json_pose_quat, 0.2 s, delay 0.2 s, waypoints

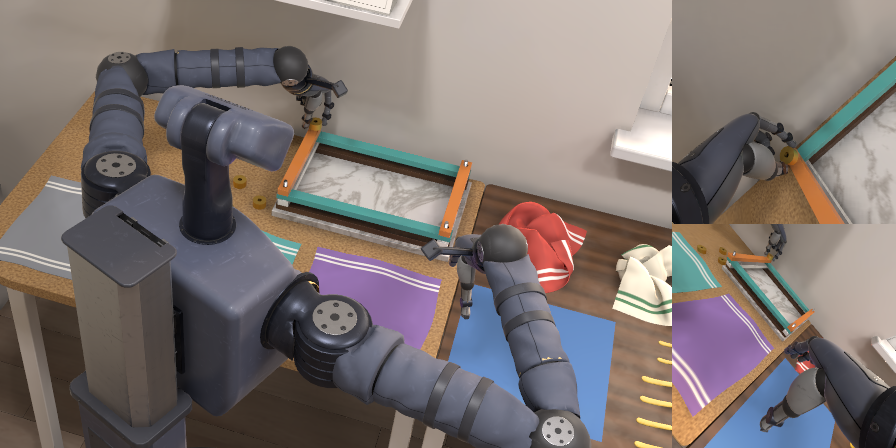R 405 -245 932, 0 0 -100, 74 67 0, 96, tips 15 -12 123, 21 106 124, 4 106 125, -13 107 122, -28 104 102. L 636 271 872, 0 0 -100, -97 -22 0, 4, tips 1 -33 125, 30 -61 126, 7 -44 69, -10 -42 61, -22 -41 56. Base. Camera -675 -733 2144, 59 42 -69, 63 -77 8
{"right": {"position": [0.405, -0.245, 0.932], "rotation": [0.000, -0.408, -0.913, 0.000], "gripper": 0.096, "thumb": [0.015, -0.012, 0.123], "index": [0.021, 0.106, 0.124], "middle": [0.004, 0.106, 0.125], "ring": [-0.013, 0.107, 0.122], "little": [-0.028, 0.104, 0.102]}, "left": {"position": [0.636, 0.271, 0.872], "rotation": [0.001, -0.782, 0.623, -0.002], "gripper": 0.004, "thumb": [0.001, -0.033, 0.125], "index": [0.030, -0.061, 0.126], "middle": [0.007, -0.044, 0.069], "ring": [-0.010, -0.042, 0.061], "little": [-0.022, -0.041, 0.056]}, "base": [0.000, 0.000, 0.000]}

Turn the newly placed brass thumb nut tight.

{"left": {"position": [0.636, 0.271, 0.871], "gripper": 0.009, "thumb": [0.002, -0.028, 0.125], "index": [0.029, -0.065, 0.126], "middle": [0.006, -0.045, 0.067], "ring": [-0.010, -0.042, 0.060]}, "base": [0.001, 0.000, 0.000]}
